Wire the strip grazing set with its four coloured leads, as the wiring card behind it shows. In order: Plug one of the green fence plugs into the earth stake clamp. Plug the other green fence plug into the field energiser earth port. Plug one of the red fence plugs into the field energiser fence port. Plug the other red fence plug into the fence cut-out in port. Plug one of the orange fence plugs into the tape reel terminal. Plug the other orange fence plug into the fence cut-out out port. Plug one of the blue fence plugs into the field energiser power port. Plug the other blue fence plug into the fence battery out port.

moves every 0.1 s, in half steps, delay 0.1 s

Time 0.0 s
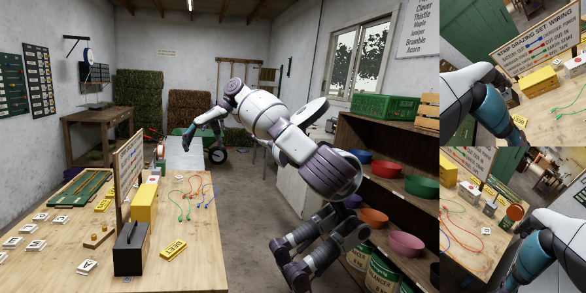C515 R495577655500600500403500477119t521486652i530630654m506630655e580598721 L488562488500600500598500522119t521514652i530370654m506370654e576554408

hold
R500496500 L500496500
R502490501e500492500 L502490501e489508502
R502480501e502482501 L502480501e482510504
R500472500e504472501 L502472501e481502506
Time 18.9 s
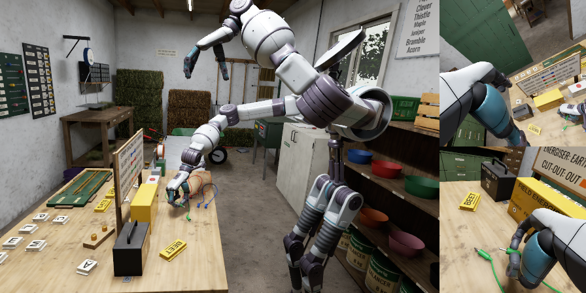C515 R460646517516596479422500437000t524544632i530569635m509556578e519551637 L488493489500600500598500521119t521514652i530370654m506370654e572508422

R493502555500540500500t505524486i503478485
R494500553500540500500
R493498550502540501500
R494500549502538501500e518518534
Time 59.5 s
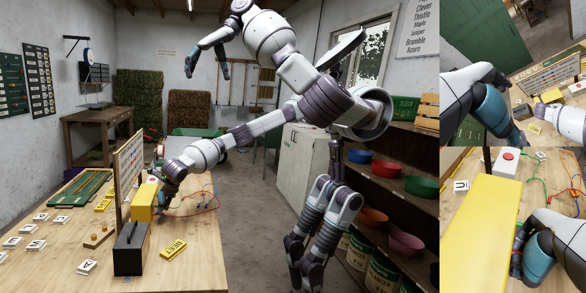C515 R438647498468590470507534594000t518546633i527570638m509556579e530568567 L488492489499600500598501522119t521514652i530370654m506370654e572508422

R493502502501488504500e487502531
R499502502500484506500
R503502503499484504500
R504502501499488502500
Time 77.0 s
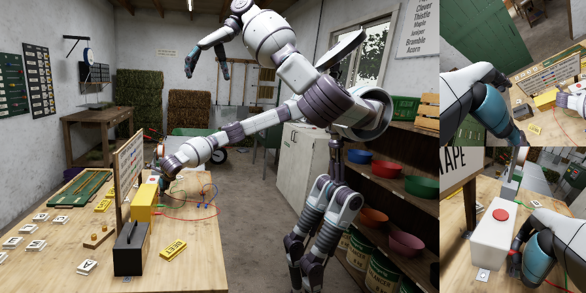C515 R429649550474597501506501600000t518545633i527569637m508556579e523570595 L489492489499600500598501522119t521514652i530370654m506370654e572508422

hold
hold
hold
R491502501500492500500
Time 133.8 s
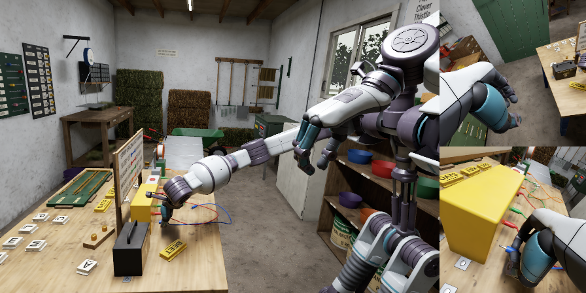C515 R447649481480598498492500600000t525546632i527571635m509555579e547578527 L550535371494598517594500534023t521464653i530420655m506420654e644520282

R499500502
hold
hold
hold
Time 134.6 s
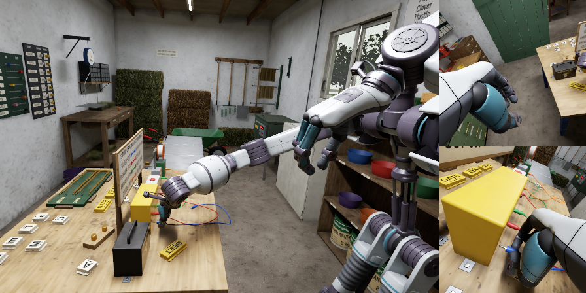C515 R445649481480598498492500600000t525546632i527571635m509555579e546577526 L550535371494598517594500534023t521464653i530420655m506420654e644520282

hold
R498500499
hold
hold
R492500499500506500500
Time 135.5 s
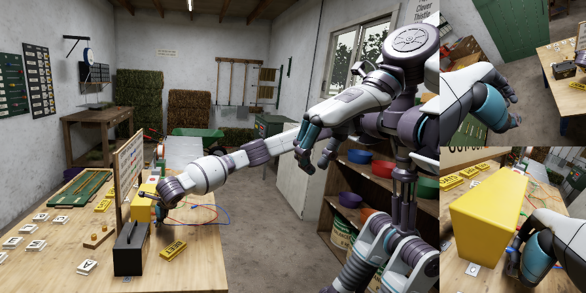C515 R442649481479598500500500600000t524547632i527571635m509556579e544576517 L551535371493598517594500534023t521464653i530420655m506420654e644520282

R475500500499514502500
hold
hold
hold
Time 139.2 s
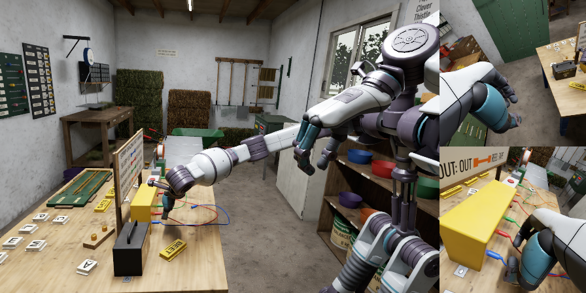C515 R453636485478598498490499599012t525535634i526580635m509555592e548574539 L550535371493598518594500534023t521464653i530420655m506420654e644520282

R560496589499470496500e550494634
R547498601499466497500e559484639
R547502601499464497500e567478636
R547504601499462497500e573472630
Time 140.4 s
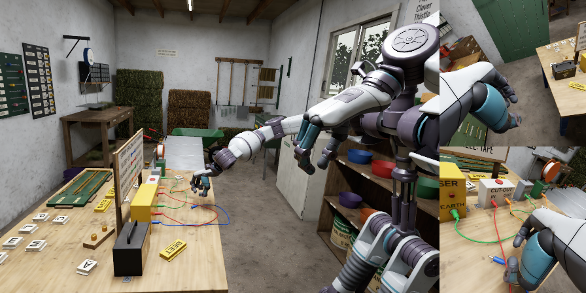C515 R481641536485598487434500575012t525535634i526580635m509555592e586560600 L551535371493598518594500534023t521464653i530420655m506420654e644520282

hold
hold
hold
hold
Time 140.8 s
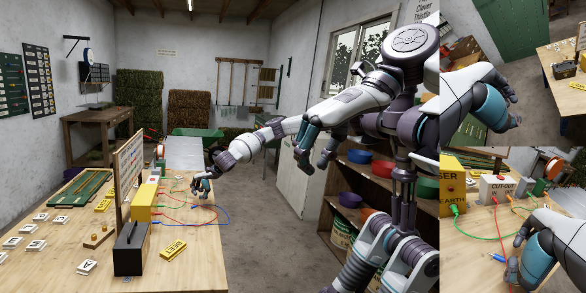C515 R481643536486598487434500575012t525535634i526580635m509555592e587561600 L550535371494598518594500534023t521464653i530420655m506420654e644520282

hold
R496506499500492500500
R493512495500484500500
R491518495500476500500
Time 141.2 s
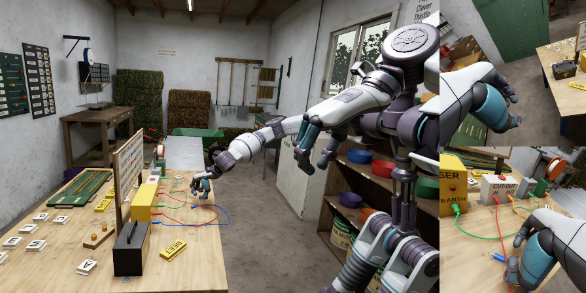C515 R480644536486598487431500572012t525535634i526580635m509555592e588561600 L550535371494598517594500534023t521464653i530420655m506420654e644520282

R490522492500470500500
R488524492500466500500
R486524491500466500500
R487526493499470502500
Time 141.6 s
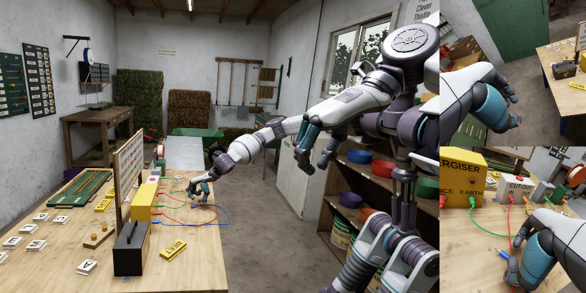C515 R478649534490598485415500553012t525535634i526580635m509555592e589561601 L550535371494598517594500534023t521464653i530420655m506420654e644520282

R492526493497474501500
R495528496497484501500
R497526497e495502496
R500526500500498500500e496504494
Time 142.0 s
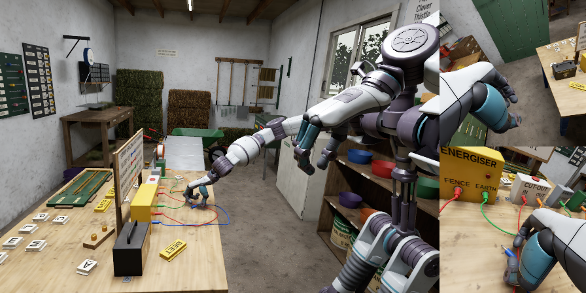C515 R477655533492598482409500542012t525535634i526580635m509555592e589562601 L550535371494598517594500534023t521464653i530420655m506420654e644520282

R500518500
R500510500
hold
hold
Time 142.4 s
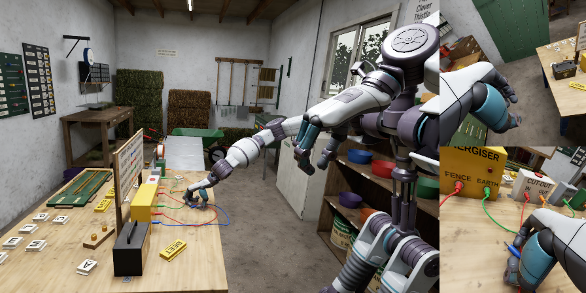C515 R477657533492598483409500542011t525536633i526580635m509555592e588563600 L551535371494598517594500534023t521464653i530420655m506420654e644520282

Rt499500500
Rt499501500i500499500
Rt499504500i500495500
R500504500
Ri501495500
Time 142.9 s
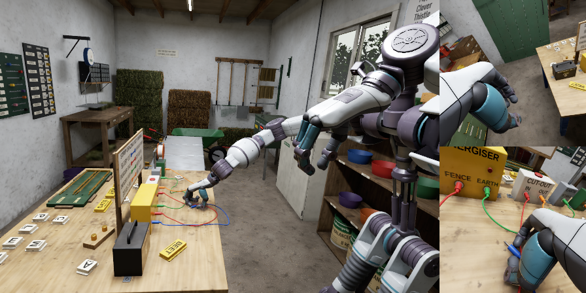C515 R477657533492598483409500542010t524537633i526579635m509555592e588563600 L550535371494598518594500534023t521464653i530420655m506420654e644520282

Ri500495500
Rt500502500
Ri500495500
Rt500499500i500499500
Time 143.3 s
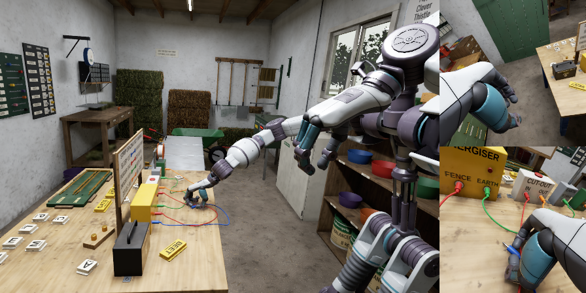C515 R476657533492598483409500542004t524540633i527574635m509555592e588563600 L550535371494598517594500534023t521464653i530420655m506420654e644520282

Rt501509496i502490495m500500499
Rt503519491i504482489m500499496
R502494501t504526486i505476484
R499480502i505478486m500500496
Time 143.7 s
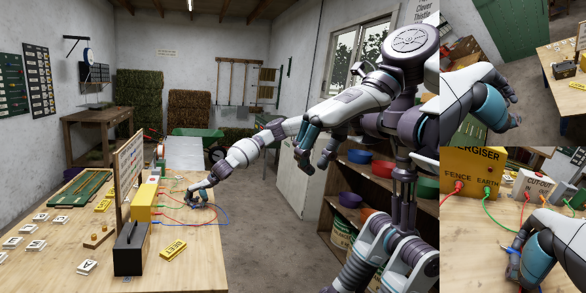C515 R477658533492598483409500542000t524543631i528569633m509555591e588563600 L550535371494598517594500534023t521464653i530420655m506420654e644520282

R498460499t503521490i504480488m500500496
R499448491500502500500t503517492i503483490m500500496
R499452460499510497500t503514494i503486493m500500496
R497466425498518495500t503511495i502488494m500500496e457510466
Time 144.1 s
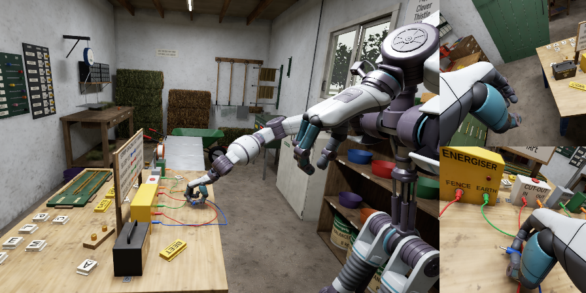C515 R476651533492598483409500542000t523545632i528569635m509554586e589560601 L550535371494598517594500534023t521464653i530420655m506420654e644520282

R495482399498526493500t503513494i500487493m500500496e437526444
R494492392496532492500t503516493i498486492m500500496e432534429
R494496390496534492500t504518491i501483490m500501497e432540421
R495492394496536494500t505521489i503480487e434538415
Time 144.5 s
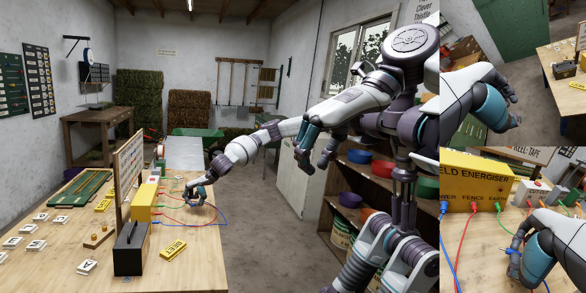C515 R476646515493598481418505557000t522544632i529569635m509554581e579565592 L550535371494598517594500534023t521464653i530420655m506420654e644520282

R497496399496536492500t505523487i504478485m500501499e439538413
R498498404494536492500t506525485i506476482e445536411
R495496405494536494500e449532410
R496498408494536494500e452532409
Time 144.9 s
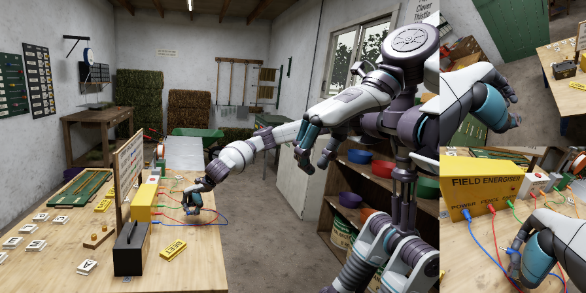C515 R475644494492597479436511576000t522545632i527569635m509555579e566572574 L550535371493598517594500534023t521464653i530420655m506420654e644520282

R496498408493536495500e457530406
R497498406493536495500e461528401
R498496404493536495500e464526396
R498500402493536495500e469526396
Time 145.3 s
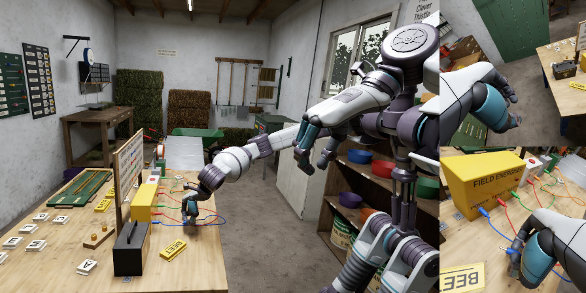C515 R474644472489596476461519590000t522545632i527569635m509556579e556580550 L550535371493598517594500534023t521464653i530420655m506420654e644520282

R498502402494532498500e474524398
R499504406494528498500e479520402
R499506413494524500500e486516408
R499508419496520501500e489512416
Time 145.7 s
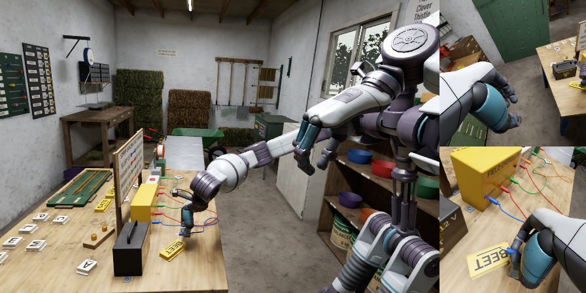C515 R473644454486595474481523595000t522545632i527569635m509556579e552584534 L550535371494598517594500534023t521464653i530420655m506420654e644520282

R501508430498514499500e492508427
R501508443498508499500e493506442
R499506468t505523486i506476483
R500502489t504520489i505479486m500501498
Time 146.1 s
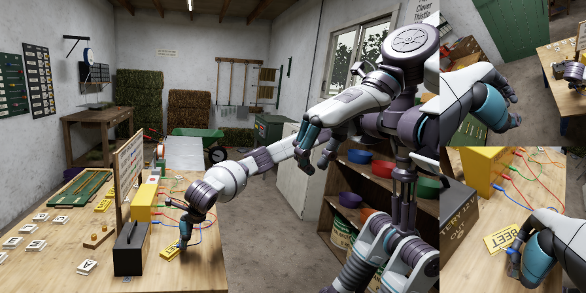C515 R473646439484595473492526596000t522545632i527569635m509556579e550586519 L550535371494598517594500534023t521464653i530420655m506420654e644520282

Rt503516492i503483489m500501497
Rt503512495i503486492
Rt502511495i502488493m500501500
Rm500500501
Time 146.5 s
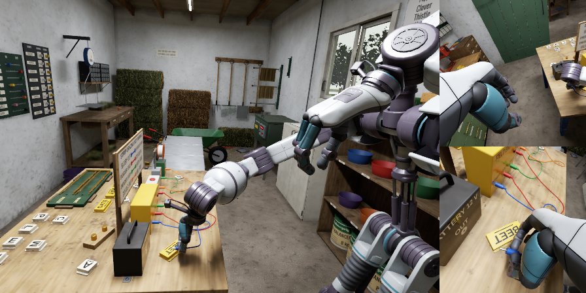C515 R473646438483595473492526596000t522544633i530569635m509556576e550586518 L550535371494598517594500534023t521464653i530420655m506420654e644520282

hold
hold
Rm500499501
hold
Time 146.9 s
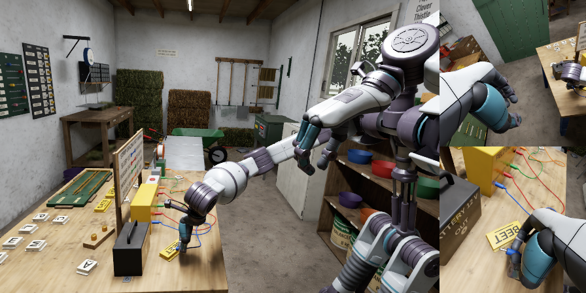C515 R473646438483595473492526596000t521544633i527569636m509556577e550586518 L550535371494598518594500534023t521464653i530420655m506420654e644520282

hold
R478504501501502498500
R457510502500504494500
R441512500501506490500
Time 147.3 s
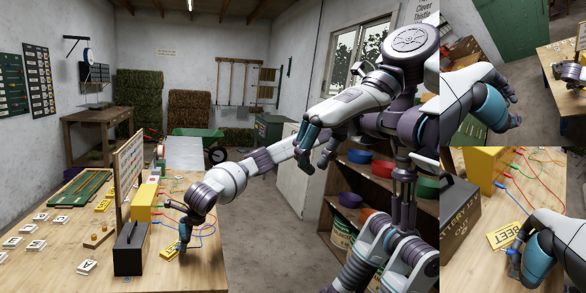C515 R470646438484595473493526596000t521544633i527569636m509556578e549585514 L551535371494598517594500534023t521464653i530420655m506420654e644520282

R438512502501506490500t504514493i503485490m500500501
R442508501500504494500t504517492i503483489
R451506502501502496500t505519490i504481487
R460502499t504522488i503479485
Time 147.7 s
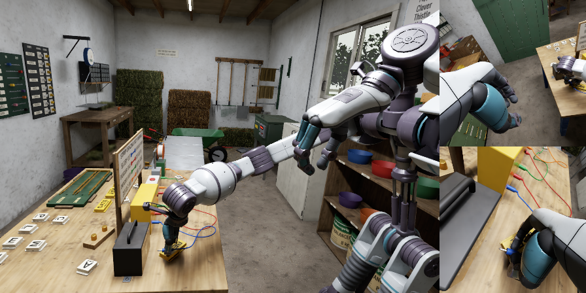C515 R459649438490596474498526597000t522544633i529569636m509556578e546581505 L550535371494598517594500534023t521464653i530420655m506420654e644520282

R469500498t506524486i504477483e490478473
R482498498t506525485i505475482
hold
R500502500t505522488i505478484m500500499
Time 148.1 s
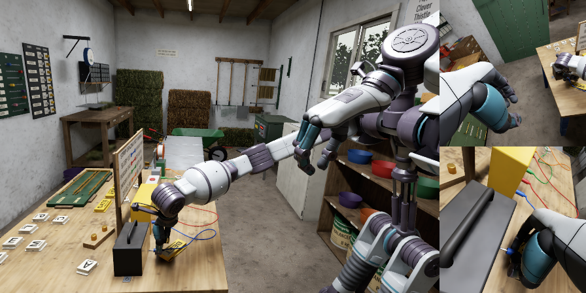C515 R453649438490596474498526597000t521545632i528569636m509556579e544576499 L550535371494598517594500534023t521464653i530420655m506420654e644520282

Rt505518490i504481487m500501497
Rt504514493i503485490
Rt503511495i502488492m500501499
R500500500m500500501
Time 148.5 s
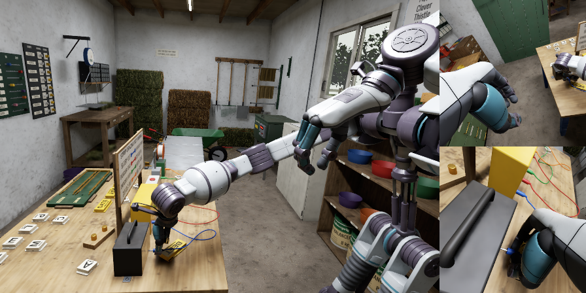C515 R452649438490596474498525597000t521544632i527569636m509557576e544577499 L550535371494598517594500534023t521464653i530420655m506420654e644520282

hold
R500500500
R501502498
R496502499
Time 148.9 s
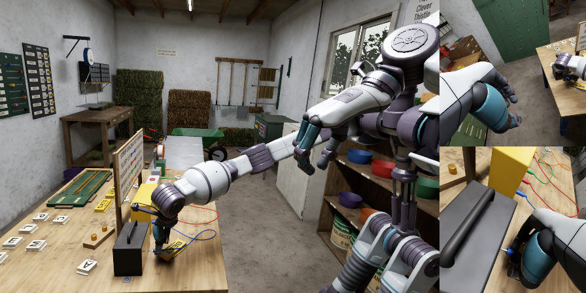C515 R452649438490596475498525597000t521544633i527569636m509557577e544577499 L550535371494598517594500534023t521464653i530420655m506420654e644520282

R492502497m500499501
R490500499
R492500499
R493500502
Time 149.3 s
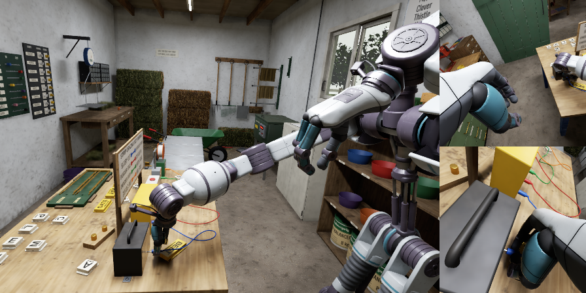C515 R451649437490596475498525597000t521544633i527569636m509556578e544576497 L550535371494598517594500534023t521464653i530420655m506420654e644520282

Rt503513494i503486491
Rt504515493i504484489
Rt505518491i504481487
Rt505520489i504479485
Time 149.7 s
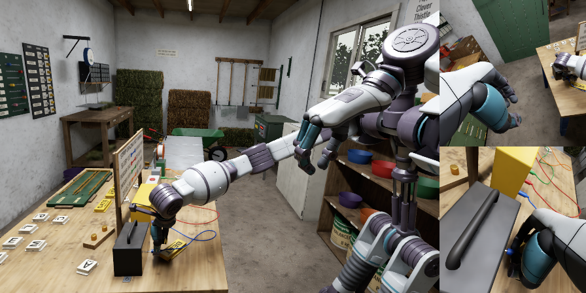C515 R451649438490596475498525597000t521544632i527569635m509556578e544576497 L551535371493598517594500534023t521464653i530420655m506420654e644520282

Rt506523487i505477483
Rt506525486i505475482
R494498498500502500500
R487498495499508497500
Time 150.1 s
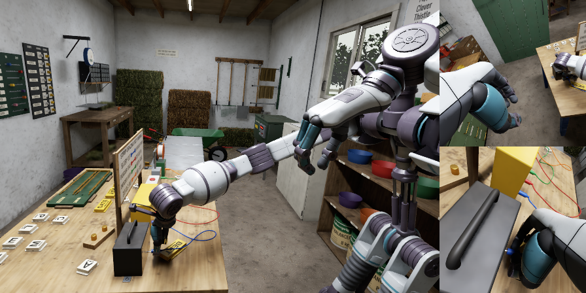C515 R451649438490596475499525597000t520545632i528569636m509556578e544576496 L551535371493598517594500534023t521464653i530420655m506420654e644520282

R479498495499510497500i505475481
R473498493501510498500
R471500492501510498500t511524486i505476483
R471500492501512496500
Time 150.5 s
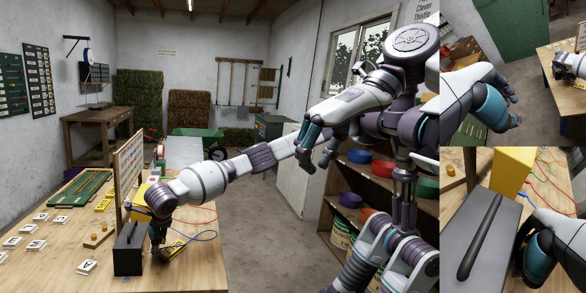C515 R447649437490596475506526596000t512548631i528566635m509556578e543572488 L551534371493598517594500534023t521464653i530420655m506420654e644520282

R478500496501510496500t517525486i505477483e495466447
Re497476473
Rt520524488i504479485
hold
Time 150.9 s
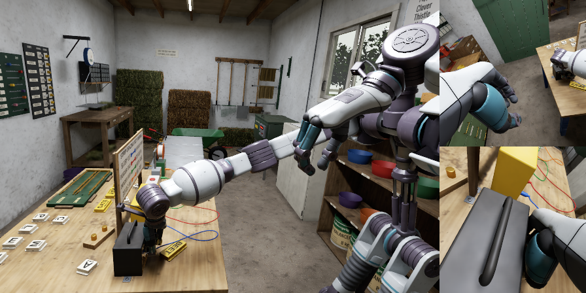C515 R445649436490597476511525596000t507550629i529562633m509556578e543568482 L551535371494598518594500534023t521464653i530420655m506420654e644520282

Rt520525487i505478483
Rt521526486
hold
hold
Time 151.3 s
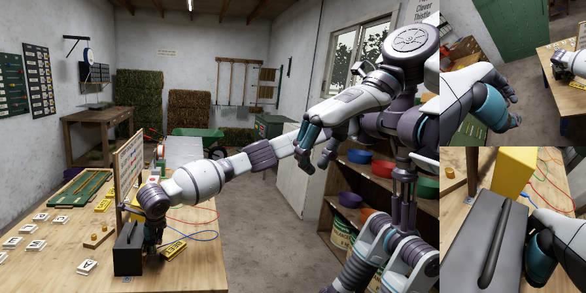C515 R445649437490597476511525596000t507551630i529560634m509556578e543568482 L551535371493598517594500534023t521464653i530420655m506420654e644520282

Rt518499503i499506502m500500502
Rt522523487i504483485
hold
R499496496t522526484
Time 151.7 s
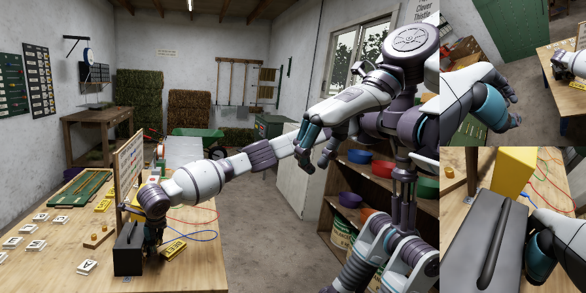C515 R445650438490597476511525596000t506556631i530554632m509556580e543569483 L551535371493598517594500534023t521464653i530420655m506420654e644520282

R506494494
R517492493t509488506i498513506m500500502
R527496495m500499506
R537492492500500500500m500499508
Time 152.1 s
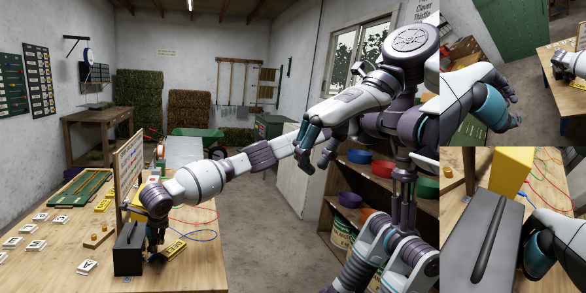C515 R449649436490597476511525596000t516560629i530553629m509555582e543571488 L550535371494598518594500534023t521464653i530420655m506420654e644520282

R544486488501498503500m500499508
R551488486504494506500m500500506
R556494486508490507500m500500504
R560502485511486512500t508491504i498512506
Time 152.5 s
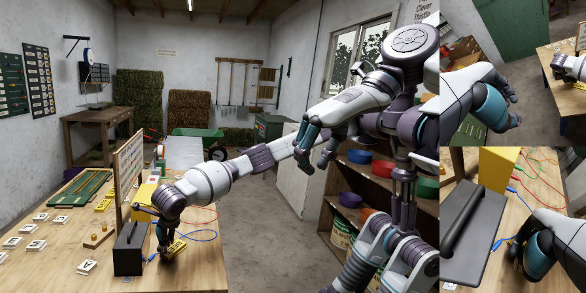C515 R459647434487597479506522597000t516560629i530553630m509554590e545577498 L550535371494598518594500534023t521464653i530420655m506420654e644520282

R562504486514484515500i499512506m499500502e510524544
R566508487514482515500t507490504i499513506m499500502e509520539
R563506488515480518500i500513506e510518533
R566508487515480518500t505490504i500514507e512518527
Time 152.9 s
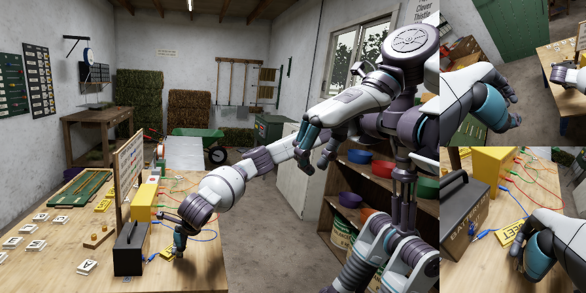C515 R470647431478596485493514599000t516560629i530554629m508554591e546581504 L550535371494598518594500534023t521464653i530420655m506420654e644520282

R563510488516482516500t505489504i501514507
R555506490512486515500i501515507
R541504491511488512500t504489504i502514507
R525504496506492506500t503489504i502514507
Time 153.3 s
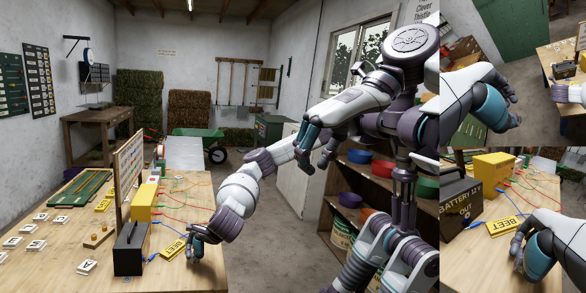C515 R482649429468594491480503598000t516559629i530556629m508554591e549585509 L550535371494598518594500534023t521464653i530420655m506420654e644520282

Rt503488504
Ri502512506
Rt502502498i501498498m500500499
R500498500t503511494i501489493m501500497
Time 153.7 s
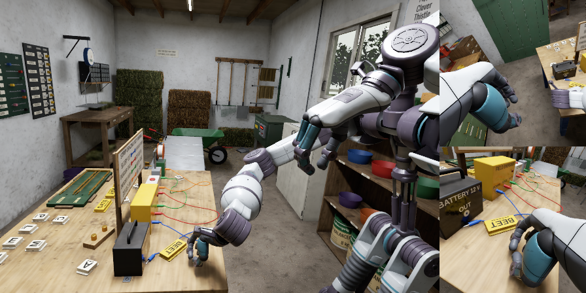C515 R484649429466594492478500597000t519548632i532569636m508554592e549586510 L550535371494598517594500534023t521464653i530420655m506420654e644520282

R501482504t503507496i500492495m501500498
R500464511t502492501i498506500m500500501
R499464527501496498500t499481504i494520504m500500503e488478534
R497478544501492496500t500481503i495519503
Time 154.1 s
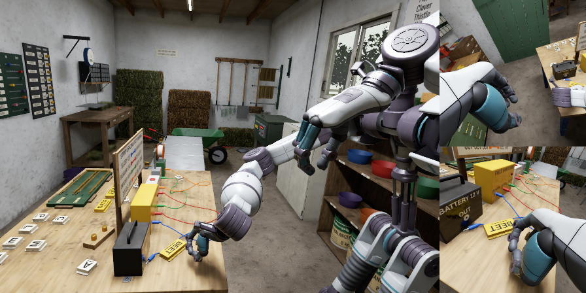C515 R485644431467594492477500597000t521546631i532570634m509554592e548583514 L550535371494598518594500534023t521464653i530420655m506420654e644520282

R495490556502490494500t501488502i496512502
R497496556503488492500t502496501i498503500
R497498556503486492500
R498498554503486492500t501501500i498499500e503480565
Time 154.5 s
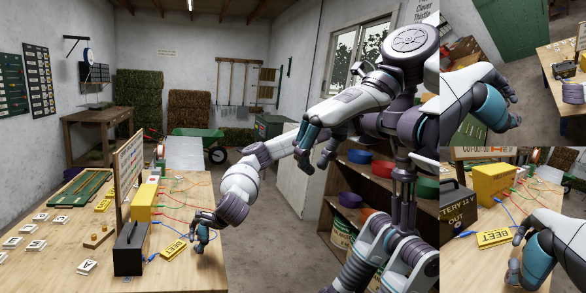C515 R484643443472596491468500595014t522534633i528582635m509554593e548581526 L550535371494598518594500534023t521464653i530420655m506420654e644520282

R497498556503484492500t501501500e503478563
R497498556503484492500e506478561
R497500556503484492500e509480560
R498498554503484492500t501501500i499499500e509480558
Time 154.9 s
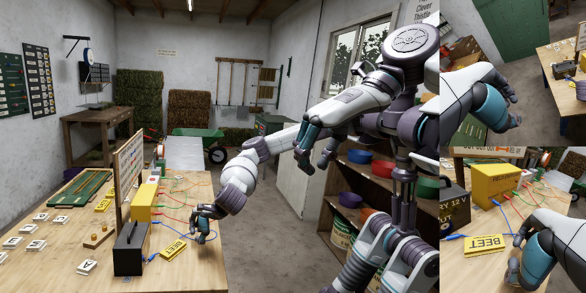C515 R484643453477597490459500591012t523535633i526581635m509554593e549578536 L550535371494598518594500534023t521464653i530420655m506420654e644520282

R498498554503484492500e509480558
R498498554503484492500
R497498556505486493500
R498498554504486495500
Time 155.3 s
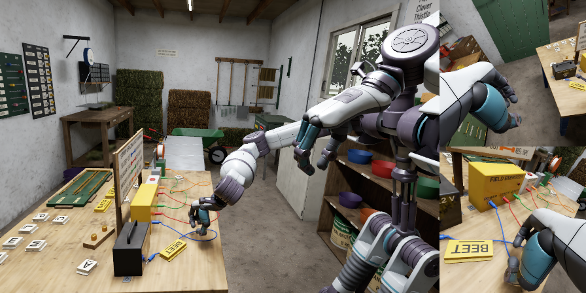C515 R484642464484598490449500586011t524536633i526580635m509554593e551574548 L550535371494598518594500534023t521464653i530420655m506420654e644520282

R498498554504488495500
R498498554502490494500e514478550
R497498552501492496500e514478545
R498498548501494498500e516482539
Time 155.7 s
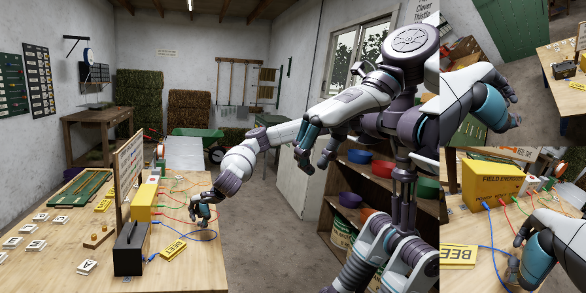C515 R484642476488599491442500581011t524536633i526580635m509554593e554570559 L550535371494598518594500534023t521464653i530420655m506420654e644520282

R500502530
hold
hold
R501500498
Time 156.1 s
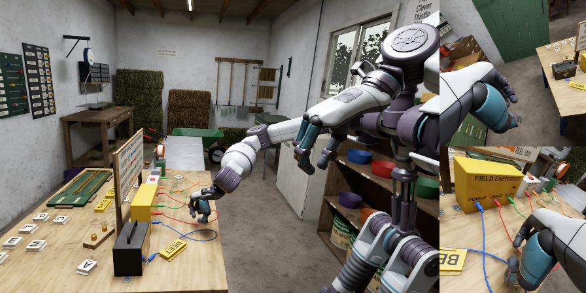C515 R484642481489599491440500580011t524536633i526580635m509554593e557568564 L551535371494598517594500534023t521464653i530420655m506420654e644520282

R499500497
R489514494503498499500
R479532486503496497500
R474546478503496497500
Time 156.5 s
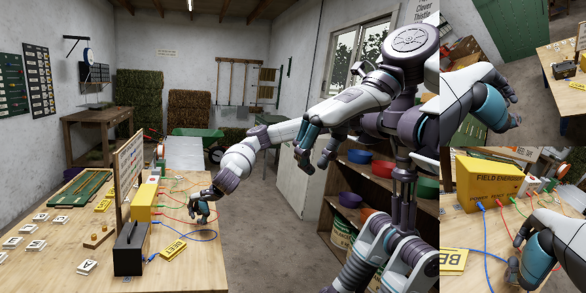C515 R482645480490599492439500579011t524536633i526580635m509554593e556569562 L551535371493598517594500534023t521464653i530420655m506420654e644520282

R472550477503496497500
R480544484e491514471
R492536493e497510484
R498528499e500508494
